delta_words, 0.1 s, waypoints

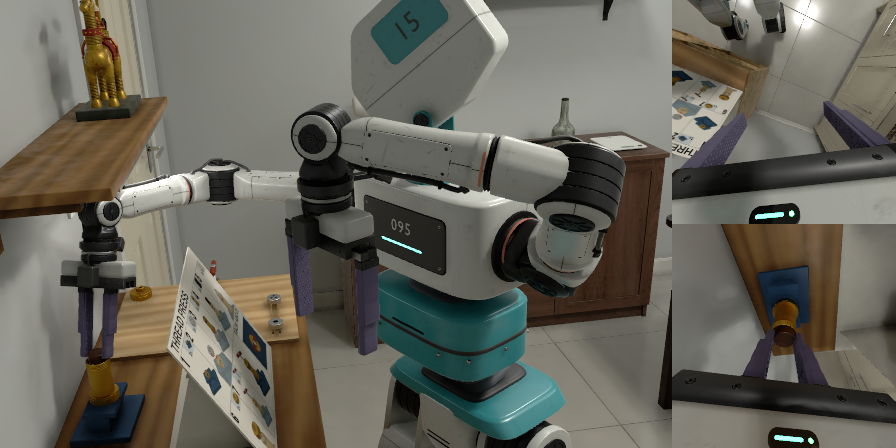R -479 652 1147, -8 94 -33, 97 0 -23, 32. L -27 451 833, 0 100 0, 60 0 -80, 128. Base. Camera 810, -2 35 94, 100 6 0

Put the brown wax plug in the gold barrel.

R up 1 tipaway 0 open 12 L right 0 B501500499
